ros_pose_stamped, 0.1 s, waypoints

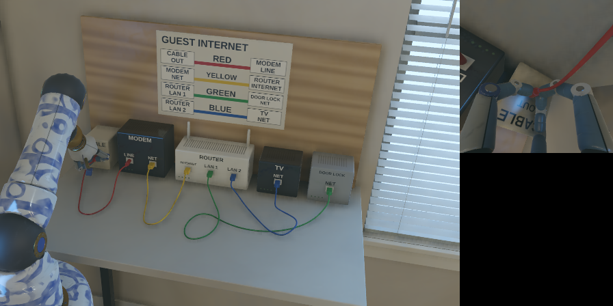R 729 143 44, 67 -2 -74, 1 100 -2, 7, tips 0 -14 133, 11 6 130, 0 9 130. Base. Camera -616 -497 848, 87 12 -47, 16 -99 4
pose: {position: {x: 0.7288, y: 0.1430, z: 0.0444}, orientation: {x: 0.001, y: 0.932, z: -0.009, w: 0.362}}
gripper: {position: 0.0073}
thumb: {thumb_x: 0.0000, thumb_y: -0.0139, thumb_z: 0.1326}
index: {index_x: 0.0107, index_y: 0.0060, index_z: 0.1304}
middle: {middle_x: 0.0001, middle_y: 0.0089, middle_z: 0.1298}
base: {forward: 0.0000, left: 0.0000, turn_left: 0.000}

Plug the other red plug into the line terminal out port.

pose: {position: {x: 0.7375, y: 0.1435, z: 0.0462}, orientation: {x: -0.004, y: 0.933, z: -0.007, w: 0.361}}
gripper: {position: 0.0000}
thumb: {thumb_x: 0.0000, thumb_y: 0.0048, thumb_z: 0.1190}
index: {index_x: -0.0094, index_y: -0.0063, index_z: 0.1135}
middle: {middle_x: 0.0104, middle_y: -0.0060, middle_z: 0.1138}
base: {forward: 0.0001, left: 0.0006, turn_left: 0.000}
